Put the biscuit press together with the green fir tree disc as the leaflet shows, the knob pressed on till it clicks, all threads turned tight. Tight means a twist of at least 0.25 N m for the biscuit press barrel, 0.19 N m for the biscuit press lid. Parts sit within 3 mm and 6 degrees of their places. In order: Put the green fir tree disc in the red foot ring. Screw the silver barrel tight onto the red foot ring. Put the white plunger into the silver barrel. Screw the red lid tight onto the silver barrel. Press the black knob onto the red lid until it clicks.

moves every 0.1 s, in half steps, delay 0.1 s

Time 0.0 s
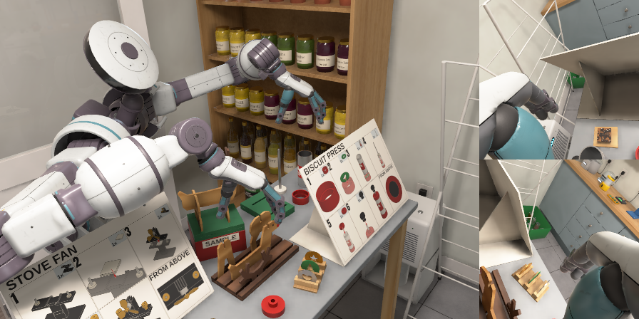C529 R494655462500600500599500489119t521486652i530630654m506630655e374624402 L540646584500600499401500511119t522514652i530370654m506370654e490632694

hold
R500496500 L500496500
R500488500e496482502 L500488500e504510490
R500476500e494466502 L498476500e508514486
R500466500e492452502 L498466500e506502486
R498458500e490440504 L498458500e506490486
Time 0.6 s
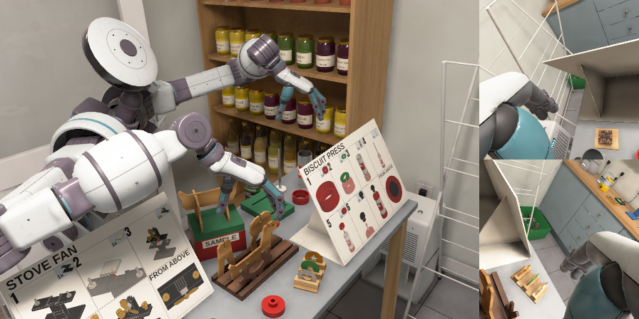C529 R495651462500600500599500489119t521486652i530630654m506630655e373620403 L540642584500600499401501511119t522514652i530370654m506370654e491633692

R498448500500500498500e488432506 L500448500500500498500e507486482
R498450500e490434506 L500450500e506482484
R500452500e492436506 L500452500e502474488
R500460500e494442504 L500458500e500472490
R500460500e492442504 L500460500e498470492
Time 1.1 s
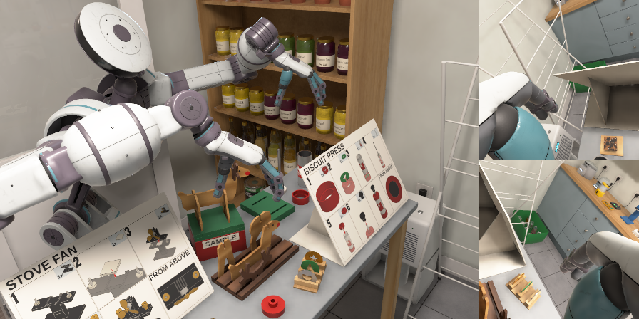C529 R494637462501600500599499489119t521486652i530630654m506630655e370599404 L540628584501600499401501511119t522514652i530370654m506370654e492627688

R500456500e492438506 L500456500e498468492
R500458500e492442506 L498458500e498470492
R498464500e492450504 L498464500e496472494
R498460500500500498500e492446504 L500462500e496470492
R500454500e490436506 L500454500500500498500e494466492
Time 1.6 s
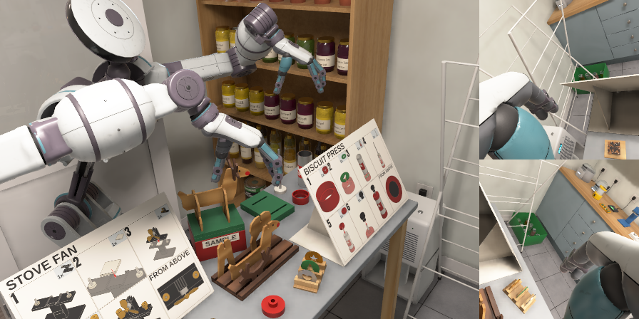C529 R494627462501600500599499489119t521486652i530630654m506630655e369587406 L540618584501600499401501511119t522514652i530370654m506370654e491621687

R500456500e492432508 L498456500e492464494
R498460500e492434508 L498460500e492464494
R498460500e490436508 L500460500e490464494
R500460500e490436508 L500460500e488466494
R500462498e492432508 L500462500e486466494
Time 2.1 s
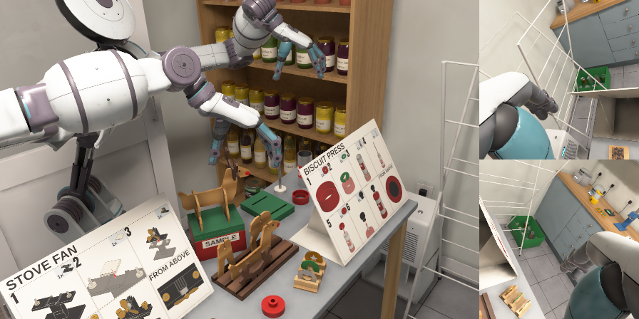C529 R494614462502600500599498489119t521486652i530630654m506630655e366565408 L540605584502600499401502511119t522514652i530370654m506370654e488609685

R500458498e490424510 L500458500e484462492
R500456500e490418514 L498456500e482462491
R498460502e492418516 L498462500e480466491
R500470500e494420516 L502472500e478472491
R502480500500500500500e499424518 L504484500e474478491
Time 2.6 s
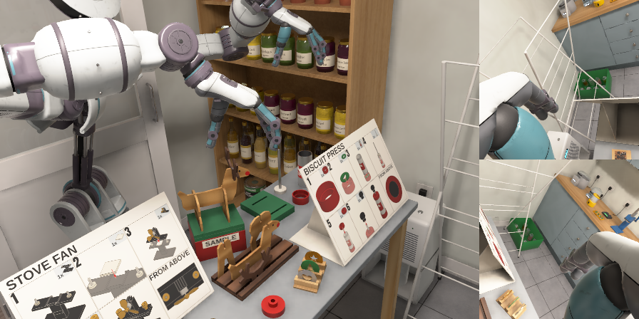C529 R494604462502600500599498489119t521486652i530630654m506630655e364547411 L540594584502600499401502511119t522514652i530370654m506370654e484601683

R504492500500500502500e502444514 L504498500502500502500e480494491
R504504500e506474508 L504510500e494512488
R504510498 L504514498500500502500
R502500498
hold
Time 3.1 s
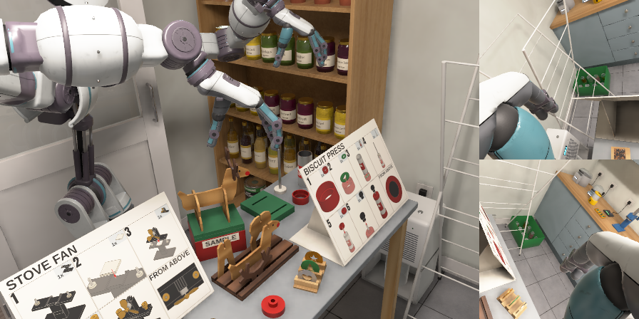C529 R495604462500600500599500489119t521486652i530630654m506630655e365535415 L541596584500600499401500511119t522514652i530370654m506370654e481601680

R496494502500500500500
hold
R500496500 B501497509
B504491525
B507484543
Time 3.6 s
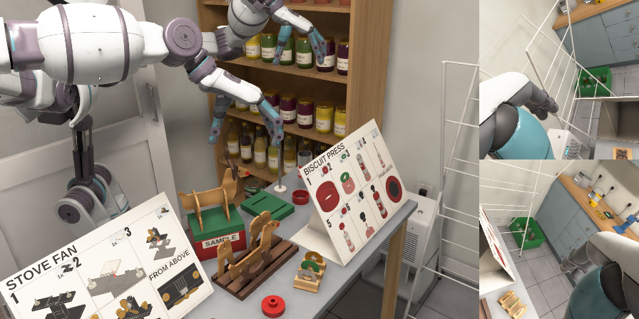C529 R496603464500600499600500491119t521486652i530630654m506630655e367535414 L540595587501600499400501509119t522514652i530370654m506370654e480601681

B509479555
R504502496 B510477560
B510478558
B508482548
B505489532
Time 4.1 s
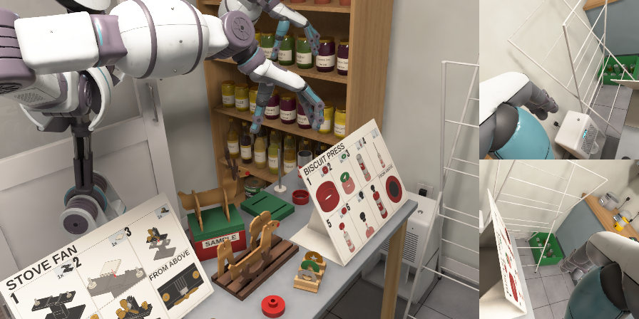C529 R522603481500600500599500511119t521486652i530630654m506630655e402535407 L539595610501600499401501489119t522514652i530370654m506370654e461601691

B502496513
hold
hold
hold
hold
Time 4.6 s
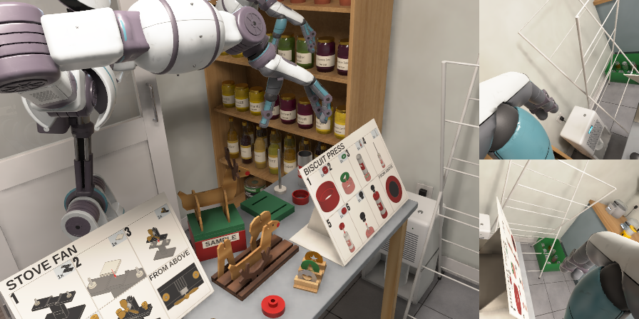C529 R525603486500600499599500515119t521486652i530630654m506630655e413535407 L538594616501600499401501485119t522514652i530370654m506370654e455600693

hold
hold
hold
hold
hold
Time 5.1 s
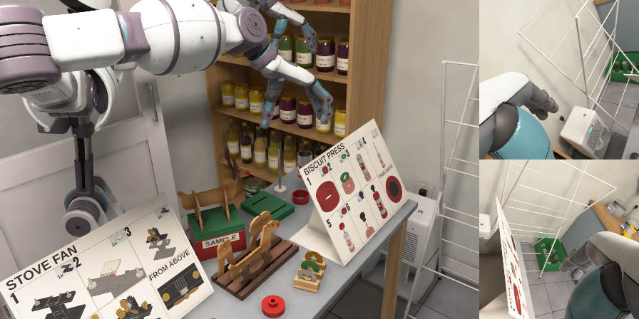C529 R526603486500600500599500515119t521486652i530630654m506630655e413535407 L538595616501600499401501485119t522514652i530370654m506370654e456600693

hold
Ri499500500m500492500
Ri496500500m500468494
Ri493500499m501438471 L500500500
Ri493500499m502435445
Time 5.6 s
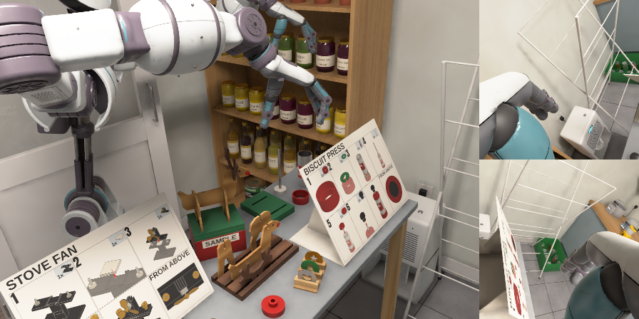C529 R526603486500600500599500515105t521486652i526629653m506596647e413535407 L538595616501600499401501485119t522514652i530370654m506370654e456600693

Rm502459451
Rm502485471
Rm501497491
Rm501499493
hold
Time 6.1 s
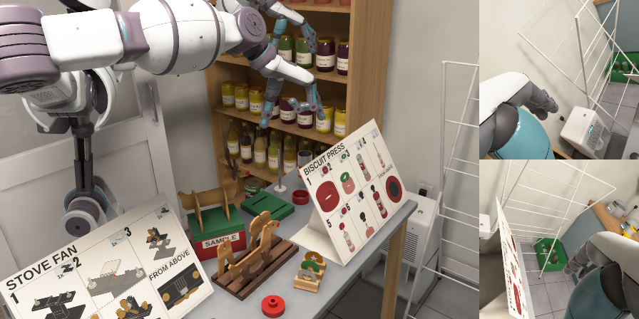C529 R525603486500600500599500515085t521486652i522629653m508555598e413535407 L538595615501600499401501485119t522514652i530370654m506370654e455600693

R500502498t500501500i500492502
R496510486500504500500t500505501i500488502
R491522472500508500500t500508501i500486501
R484540450500514500500t500510501i500488500
R480552431500518500500t500510501i500490500
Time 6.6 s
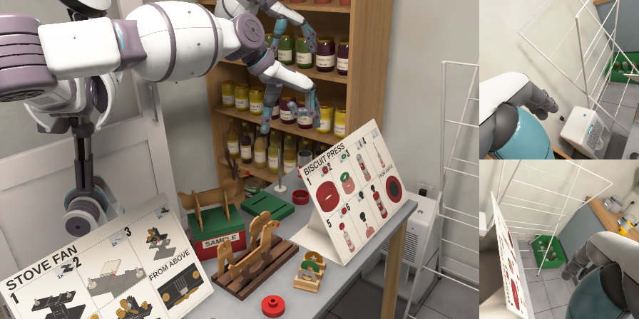C529 R524606482500600500599500511072t522492653i522616654m509554593e411538405 L538595616501600499401501485119t522514652i530370654m506370654e455600693

R478560421500520500500t500511500i500490500e455548471
R475564417498522500500t500511500i500489500e450506488
R473564415498524500500t500511500i500489500e448488496
R473568413498526500500t500510500i500489500e452482499
R473570411498526500500t500511500i500489500
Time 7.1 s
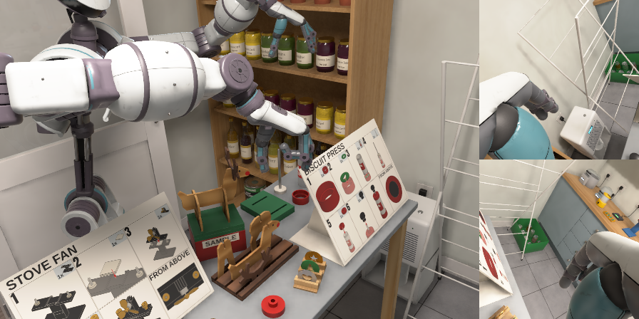C529 R518624460500600501600500490048t522509653i522599654m509554593e399547398 L538595615501600499401501485119t522514652i530370654m506370654e455600693

R473572407498524500500t500510500i501489500
R473572409498524500500t500510500i501489501
R473568413498524500500t500510500i500496500e476504497
R486566434492530504500t500510500i500496500e508538488
R505570468480538509500t500510500i500497500e551580476
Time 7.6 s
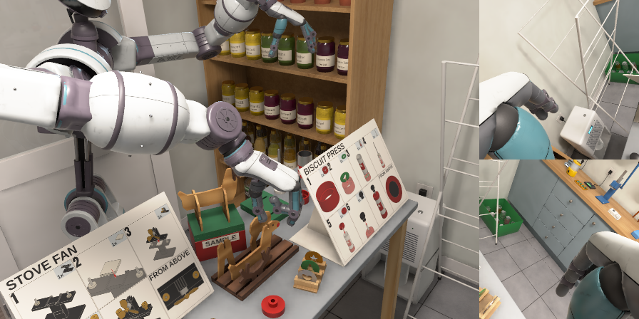C529 R511644434499600499593500464024t521525653i522585655m509554593e390546398 L538594615501600499401501485119t522514652i530370654m506370654e456600693

R520568493474540511500t500503499i501494499e579622474
R524548509476534509500t500499500i500499500e571646476
R523530517482526509500t500501500i500499500e562662484
R517520518484522506500t500504500
R512522516484522506500t500505500
